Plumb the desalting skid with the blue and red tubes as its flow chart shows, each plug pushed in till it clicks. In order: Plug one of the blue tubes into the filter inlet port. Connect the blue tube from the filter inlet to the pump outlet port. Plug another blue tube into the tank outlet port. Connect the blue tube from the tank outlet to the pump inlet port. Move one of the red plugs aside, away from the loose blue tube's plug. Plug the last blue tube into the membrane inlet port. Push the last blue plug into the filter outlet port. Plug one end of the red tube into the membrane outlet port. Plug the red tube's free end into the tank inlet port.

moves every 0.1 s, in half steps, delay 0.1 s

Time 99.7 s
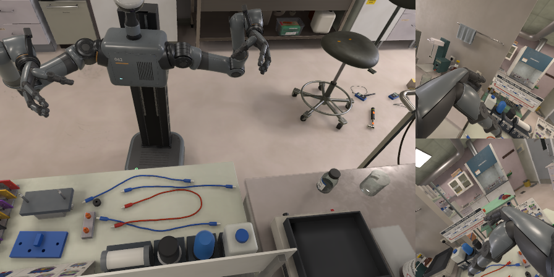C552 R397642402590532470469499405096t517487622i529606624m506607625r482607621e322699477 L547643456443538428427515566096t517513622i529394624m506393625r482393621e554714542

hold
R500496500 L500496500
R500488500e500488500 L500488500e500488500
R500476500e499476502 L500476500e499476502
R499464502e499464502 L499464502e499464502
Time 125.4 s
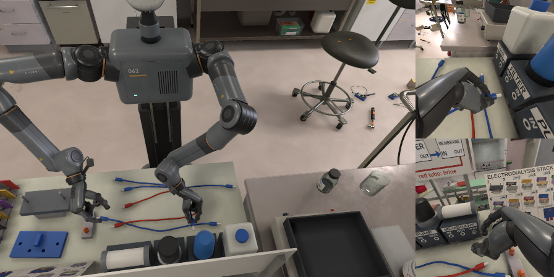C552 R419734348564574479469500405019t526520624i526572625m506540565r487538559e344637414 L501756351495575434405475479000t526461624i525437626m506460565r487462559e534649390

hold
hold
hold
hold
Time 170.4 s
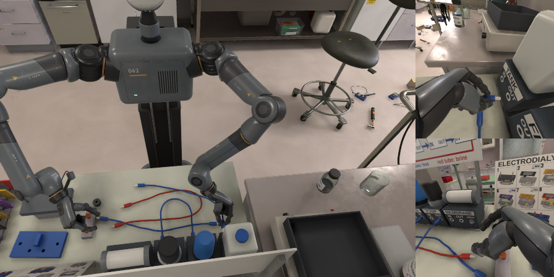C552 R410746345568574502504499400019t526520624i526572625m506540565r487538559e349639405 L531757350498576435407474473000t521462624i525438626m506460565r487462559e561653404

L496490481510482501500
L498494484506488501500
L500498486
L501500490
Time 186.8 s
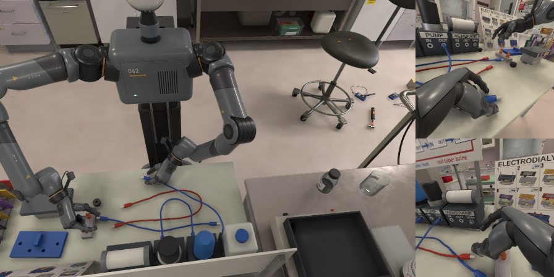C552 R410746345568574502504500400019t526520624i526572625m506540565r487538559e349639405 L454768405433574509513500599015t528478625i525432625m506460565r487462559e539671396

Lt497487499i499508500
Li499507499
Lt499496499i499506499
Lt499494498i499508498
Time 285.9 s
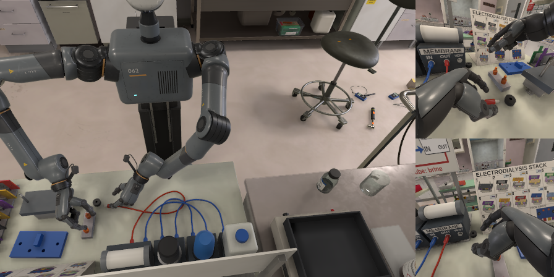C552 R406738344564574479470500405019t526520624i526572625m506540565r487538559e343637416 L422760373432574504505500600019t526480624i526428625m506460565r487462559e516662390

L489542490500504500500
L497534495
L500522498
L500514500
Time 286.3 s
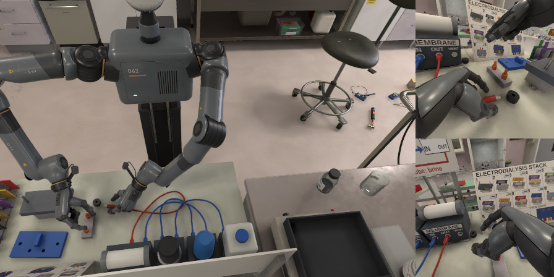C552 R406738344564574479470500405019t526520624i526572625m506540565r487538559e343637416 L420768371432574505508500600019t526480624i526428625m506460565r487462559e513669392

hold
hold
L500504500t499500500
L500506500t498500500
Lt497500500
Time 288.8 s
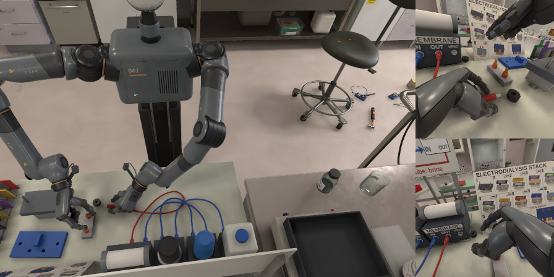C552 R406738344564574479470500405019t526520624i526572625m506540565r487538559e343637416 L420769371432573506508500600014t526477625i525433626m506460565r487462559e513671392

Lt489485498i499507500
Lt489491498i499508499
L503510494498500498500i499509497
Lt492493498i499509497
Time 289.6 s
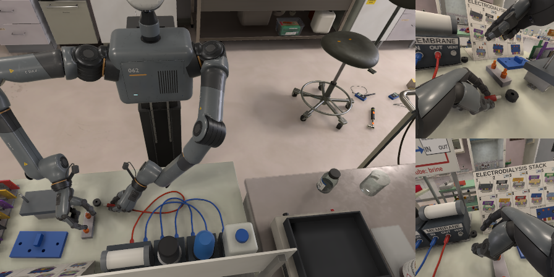C552 R406738344564574479470500405019t526520624i526572625m506540565r487538559e343637416 L420768372432573506508500600000t523467625i525440626m506460565r487462559e513670392

L505512497t499493499i499506498
R498500498
hold
L500510498t495493498
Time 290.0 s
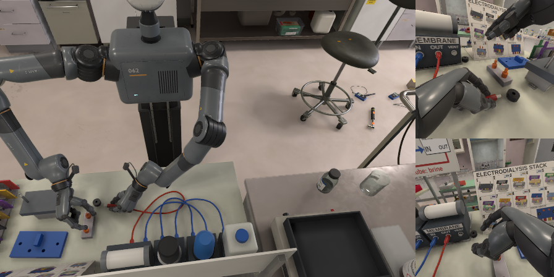C552 R406738344564574479470500405019t526520624i526572625m506540565r487538559e343637415 L420769371432573506509500600000t526467626i525440626m506460565r487462559e513671392

L500508498t494494498
L498500500t493494498
L496484501t492494498
L488454515500496500500t494494498
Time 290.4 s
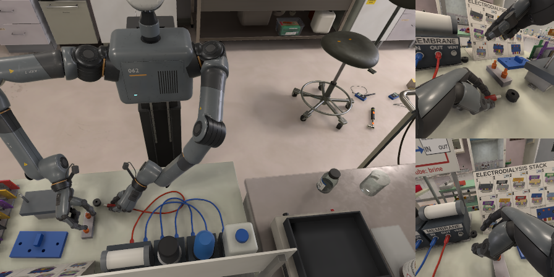C552 R406738344564574479470500405019t526520624i526572625m506540565r487538559e343637416 L420768372432573506508500600000t522467625i525441626m506460565r487462559e513670392

L476426529500490500500t503491498
L466416542498482500500t511490499
L463418547498476498500t516489498e466458495
R498500502 L476420539500472498500t515489497
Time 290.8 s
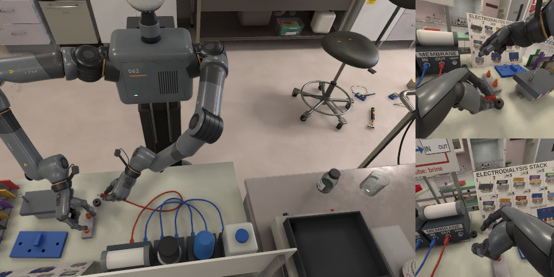C552 R406738343564574479470500405019t526520624i526572625m506540565r487538559e343637416 L415755376432573500501500600000t522466625i525440626m506460565r487462559e510660390

L492420527500470500500t507491498
L513424512500468500500t495493499i499507498e490462497
L528430502500466500500e490448497
L539438495500464502500e496454497
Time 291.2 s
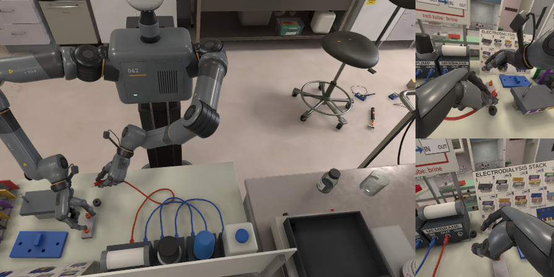C552 R406738344564574479470500405019t526520624i526572625m506540565r487538559e343637416 L413738382434574485479500598000t533464625i525439626m506460565r487462559e506652389

L546446490498464502500e512472498
L551454485495464503500
L553464483497466504500
L545472484497470504500
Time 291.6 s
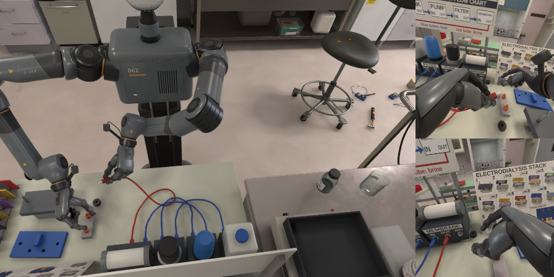C552 R406738344564574479470500405019t526520624i526572625m506540565r487538559e343637416 L425724379440572465451501587000t528464626i525438626m506460565r487462559e508645388

L534480488498478502500
L517490494498488502500
L504498499
hold
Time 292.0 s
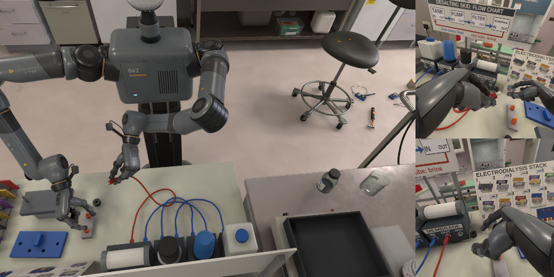C552 R406738344564574479470500405019t526520624i526572625m506540565r487538559e343637415 L431721377443570457440501580000t528464626i525439626m506460565r487462559e511644388

hold
L498486502500496502500
L495466505499494504500
L491440509499488510500e488458502
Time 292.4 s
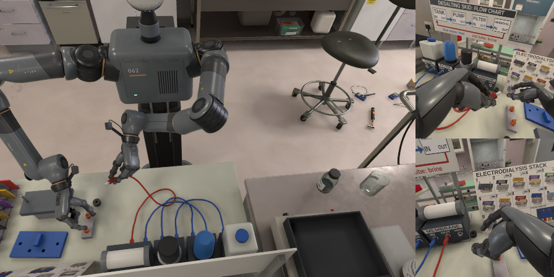C552 R406738343564574479470500405019t526520624i526572625m506540565r487538559e343637416 L430719377444570455438500579000t528464626i525438626m506460565r487462559e511644388

R502500502 L488420511498482514500e473428508
R514500514500494500500 L495418509498476516500e479434509
R528498528500488500500e495506509 L508432503500472514500e488444511
R543498542500482500500 L529458492502468512500e488446515
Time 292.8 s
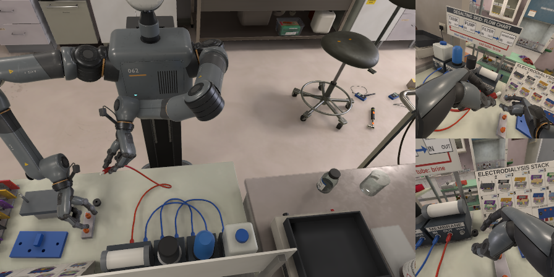C552 R408738346565574481473500404019t526520624i526572625m506540565r487538559e343637416 L429702379444563446428494569000t528464626i525438626m506460565r487462559e508633389

R554500552500478500500 L547486484503466508500e494448513
R561502555500476500500 L561510480507468505500e507466509
R559506554500474500500 L570526475510470503500
R558514552500474500500 L576536474512470504500
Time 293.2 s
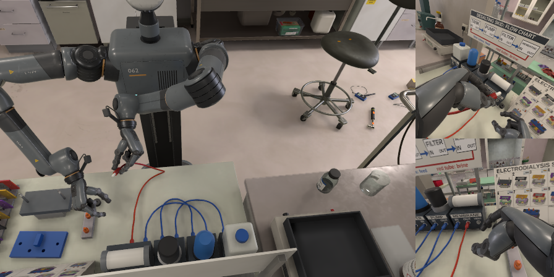C552 R420738357567574492489500401019t526520624i526572625m506540565r487538559e343638416 L440700374454562436414487549000t528465626i525438626m506460565r487462559e507622392

R558522550502476500500 L580542477512472502500
R543530538502486500500 L584542479510474501500
R525532526500494500500 L585540481510476503500
R510522514 L589538484509478505500
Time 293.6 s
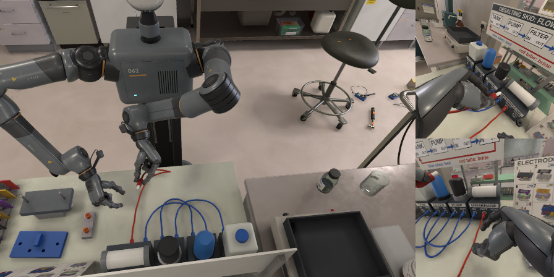C552 R430744367567574502503500400019t526520624i526572625m506540565r487538559e345642411 L459709369466566433406481529000t528465626i525438626m506460565r487462559e518625390

R503508505 L591538486510478503500
L593538486510480503500e577520511
L595536487507482505500e585522516
L597536487507482507500
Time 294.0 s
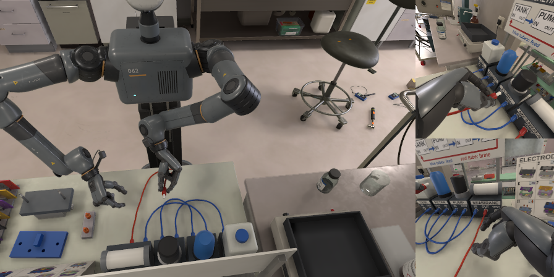C552 R431746368567574502503500400019t526520624i526572625m506540565r487538559e346645409 L479718366474570433404476513000t528465626i525438626m506460565r487462559e533628392

L599536487507484507500
L598536489507486507500
L598536491505486507500
L598536489505486507500e578516547
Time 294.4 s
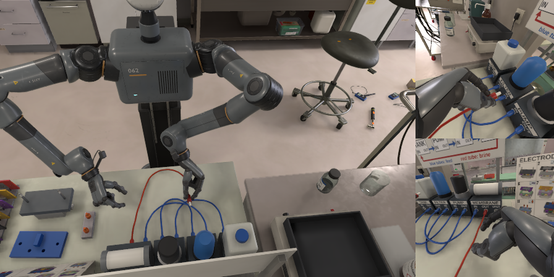C552 R431746368567574502503500400019t526520624i526572625m506540565r487538559e346645409 L498725363477572434404471502000t528465626i525438626m506460565r487462559e550630398

L599538487505488509500e589532560
L601542487503490508500e586540568
L598544489501490508500e572534566
L592548488501490508500e560532563
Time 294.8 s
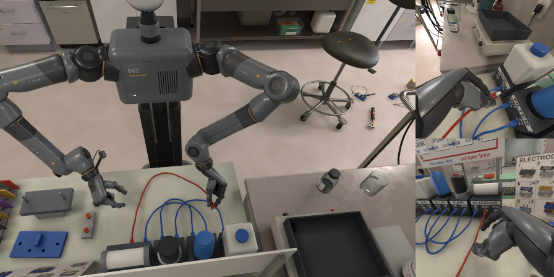C552 R431746368567574502503500400019t526520624i526572625m506540565r487538559e346645409 L519734361479573435407465492000t528465626i525439626m506460565r487462559e568636410

L587556486499492508500e540532548
L579566481499492510500e526528532
L569574479501492510500
L547568482501494506500
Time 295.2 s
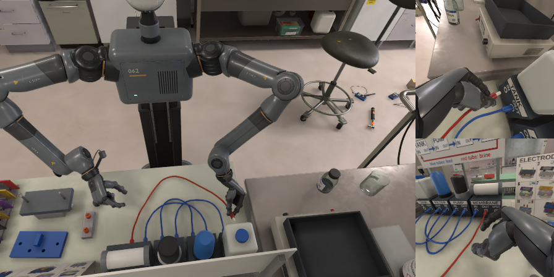C552 R431746368567574502503500400019t526520624i526572625m506540565r487538559e346645410 L540748357478571433411458485000t528465626i525439626m506460565r487462559e577643421

L526554485499498506500
L509530493
hold
hold
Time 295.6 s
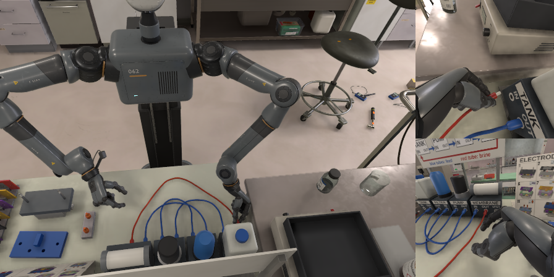C552 R431746368567574502503500400019t526520624i526572625m506540565r487538559e346645410 L545758354476570433412455484000t528465626i525439626m506460565r487462559e577649420

hold
Lt494492498
Lt490492498
Lt488491498
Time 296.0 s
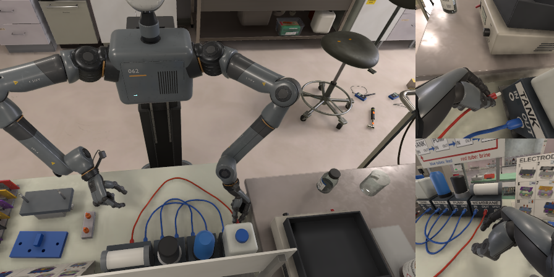C552 R431746368567574502503500400019t526520624i526572625m506540565r487538559e346645410 L545758354476570433412455484000t524465626i525439626m506460565r487462559e577649420

L500500500t493491498
Lt503491498i499506498
Lt514493498
hold
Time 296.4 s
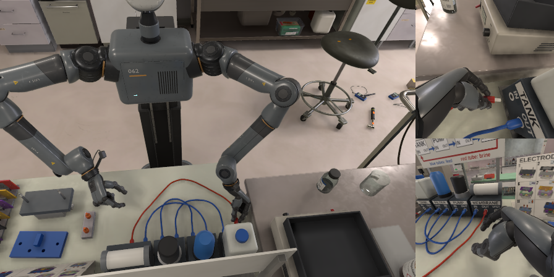C552 R431746368567574502503500400019t526520624i526572625m506540565r487538559e346645410 L545758354476570433412455484000t517464626i525439626m506460565r487462559e577649420

hold
hold
hold
hold
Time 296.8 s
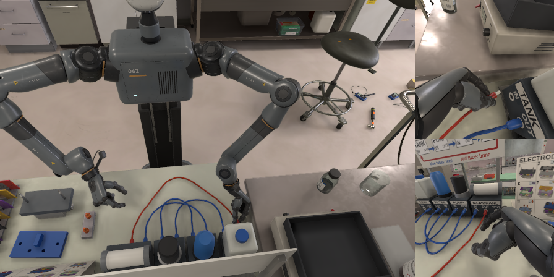C552 R431746368567574502503500400019t526520624i526572625m506540565r487538559e346645410 L545758354476570433412455484000t528464626i525438626m506460565r487462559e577649420

hold
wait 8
Lt492491498
Lt488490497
Lt488490497
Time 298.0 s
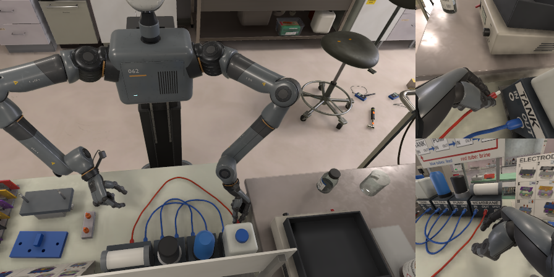C552 R431746368567574502503500400019t526520624i526572625m506540565r487538559e346645410 L545758354476570433412455484000t528464626i525438626m506460565r487462559e577649420

Lt495490497
Lt506492498
Lt516495499i499505499
hold
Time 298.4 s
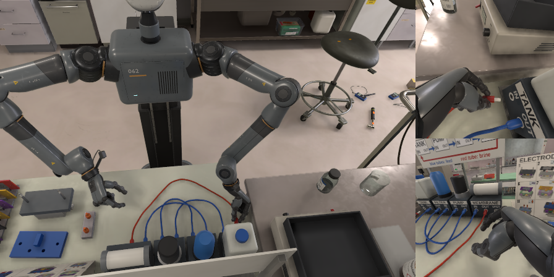C552 R431746368567574502503500400019t526520624i526572625m506540565r487538559e346645410 L545758354476570433412455484000t516462625i525439626m506460565r487462559e577649420

hold
hold
hold
hold
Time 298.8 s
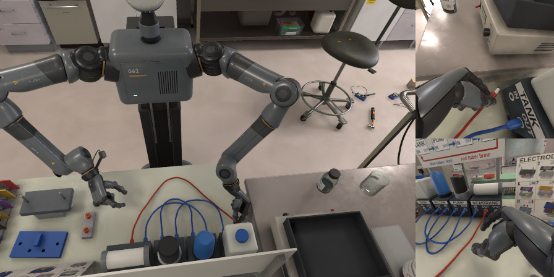C552 R431746368567574502503500400019t526520624i526572625m506540565r487538559e346645410 L545758354476570433412455484000t530463625i525439626m506460565r487462559e577649420

L500498498504510501500
L503496496510522501500
L503494494512528502500
L503494496512528502500
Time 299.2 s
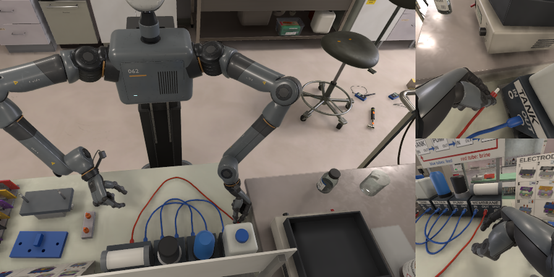C552 R431746368567574502503500400019t526520624i526572625m506540565r487538559e346645410 L545758354471572437411455489000t530463625i525439626m506460565r487462559e578647421

L501494496510528501500
L503494494510528501500
L503496494512528502500
L501496494510526501500
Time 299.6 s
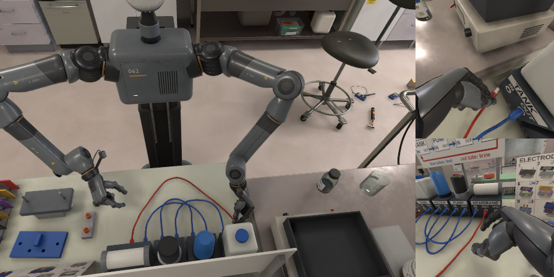C552 R431746368567574502503500400019t526520624i526572625m506540565r487538559e346645410 L545757354459577451411455504000t530463625i525439626m506460565r487462559e578642422

L498496498506516501500
L500498500
hold
hold
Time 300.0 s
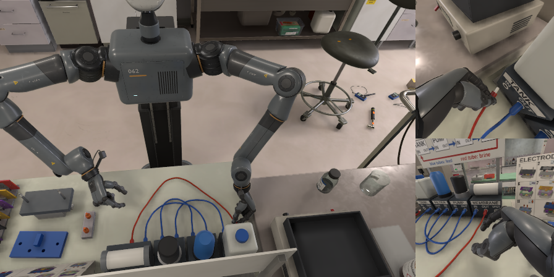C552 R431746368567574502503500400019t526520624i526572625m506540565r487538559e346645410 L545756353453579461412454513000t530463625i525439626m506460565r487462559e578639422

L501506508
L502510518500498500500
L500512526495488493500
L500510532490478486500
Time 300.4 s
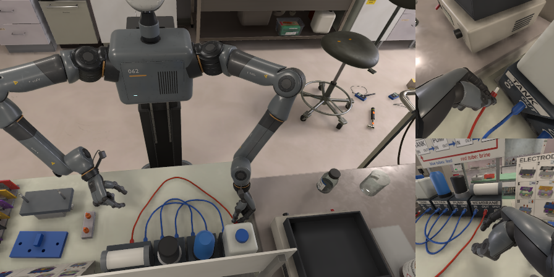C552 R431746368567574502503500400019t526520624i526572625m506540565r487538559e346645410 L545757355453579460412454512000t530463625i525439626m506460565r487462559e578640422

L496510530490474483500
L495508522491472481500
L494506515491472481500
L496508516491470481500
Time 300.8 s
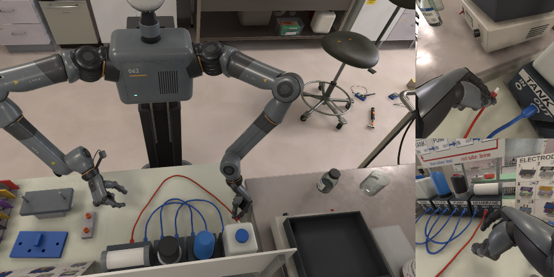C552 R431746368567574502503500400019t526520624i526572625m506540565r487538559e346645410 L545759360471580447406465499000t530462625i525439626m506460565r487462559e578645421

L496508516493470479500
L494508513495472479500
L494510513495472479500
L494510511495472477500
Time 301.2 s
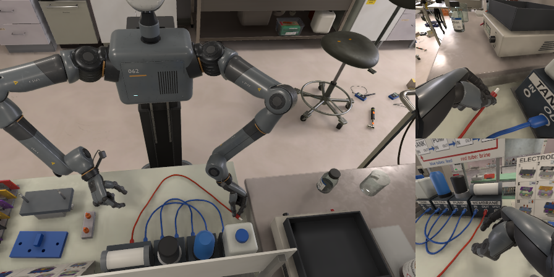C552 R431746368567574502503500400019t526520624i526572625m506540565r487538559e346645410 L545761363496579439404479480000t530462625i525439626m506460565r487462559e572653414

L496512512497472477500
L494514511499472480500
L494524513500474482500
L496530512500480484500
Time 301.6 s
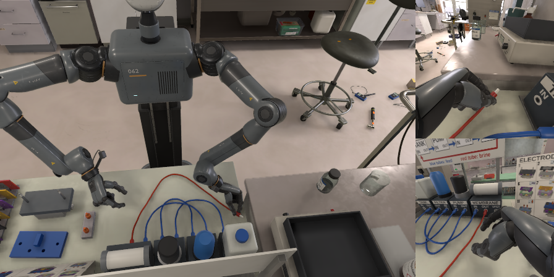C552 R431746368567574502503500400019t526520624i526572625m506540565r487538559e346645410 L546763365518576438408492462000t530462625i525439626m506460565r487462559e564662407

L499526508501488490500
L499516504
L499510504t490494499
Lt487494499
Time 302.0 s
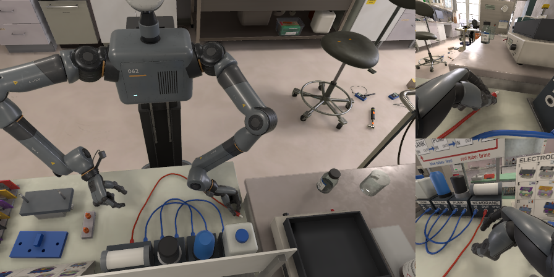C552 R431746368567574502503500400019t526520624i526572625m506540565r487538559e346645410 L545768367534573441413500451000t532462625i525439626m506460565r487462559e558669405

hold
hold
Lt485504500i501493501
Lt484513499i501492500
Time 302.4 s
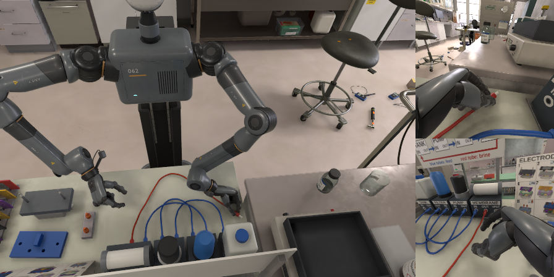C552 R431746368567574502503500400019t526520624i526572625m506540565r487538559e346645410 L545767366534573440413500451000t528462626i525439626m506460565r487462559e558669405

Lt486511499
Lt493514499i501493500
Lt497523499i500498500
Lt502532499
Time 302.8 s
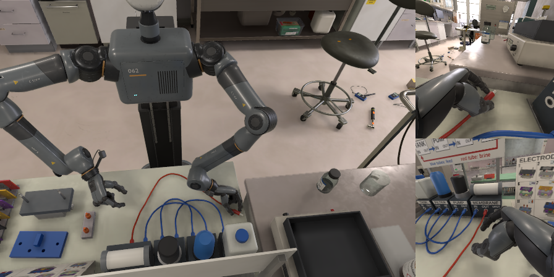C552 R431746368567574502503500400019t526520624i526572625m506540565r487538559e346645410 L546767367534573440413500451008t521469624i526430626m506460565r487462559e558669405

Lt506527499i500502500
Lt508509500
Lt506490502i500502501
Lt500486503i500503501
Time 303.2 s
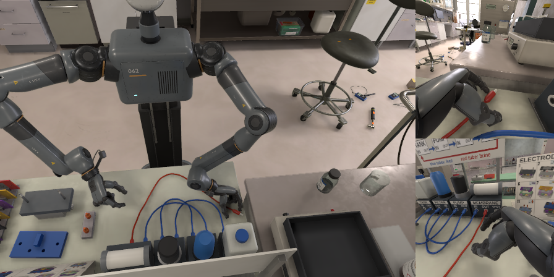C552 R431746368567574502503500400019t526520624i526572625m506540565r487538559e346645410 L545768368534573441413500451034t528496624i526429626m506460565r487462559e558669405

Lt496488502i500505500
Li499506499
L500504498t497496500i500504499
L499492496500496502500t497496499i500501499
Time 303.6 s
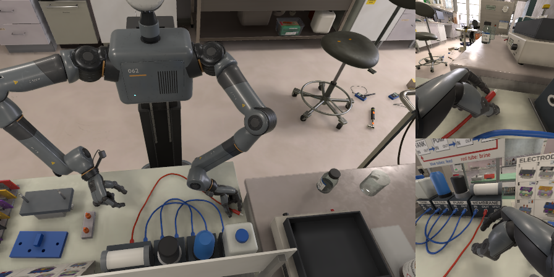C552 R431746368567574502503500400019t526520624i526572625m506540565r487538559e346645410 L545768368534573441413501451020t528482626i525431627m506460565r487462559e558669405

L497478495500488502500t495494499i500498499
L495474495500478502500t497497499i500497499
L493478495500470500500t500501499i500497499
L489482492500466500500t502503499i500497499
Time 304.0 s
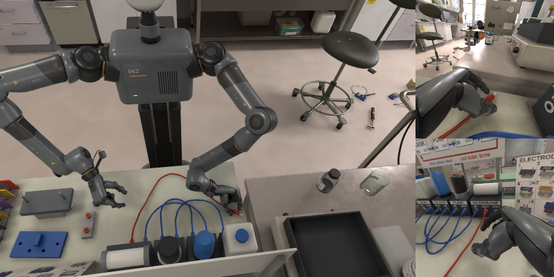C552 R431746368567574502503500400019t526520624i526572625m506540565r487538559e346645410 L545765367537574443416500445014t524476626i525432626m506460565r487462559e558668405

L487484492502466500500t502503499
L487486492502466500500
L487488492500466500500
L485488492500466500500e472502484
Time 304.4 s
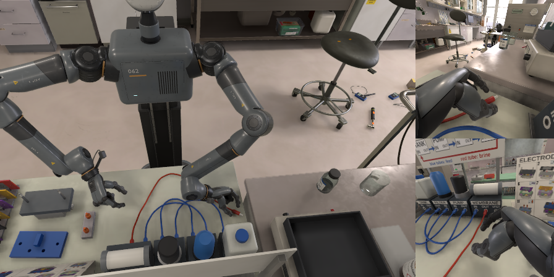C552 R431746368567574502503500400019t526520624i526572625m506540565r487538559e346645410 L543761366551574456435500424018t525479624i526429625m506460565r487462559e555670403

L485490492500468500500t500501500e465492477
L485492490500472500500e470494482
L489494492502478500500e478496487
L494496497e487496492
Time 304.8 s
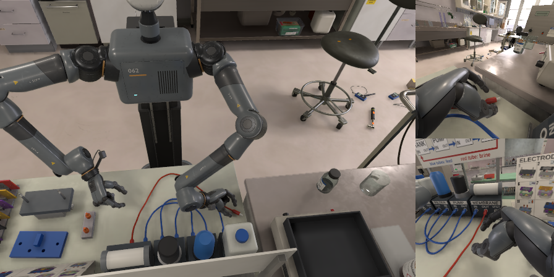C552 R431746368567574502503500400019t526520624i526572625m506540565r487538559e346645409 L540759364560574469455500411019t525479624i526429625m506460565r487462559e549669399

L500498500500498500500
hold
hold
L512506504
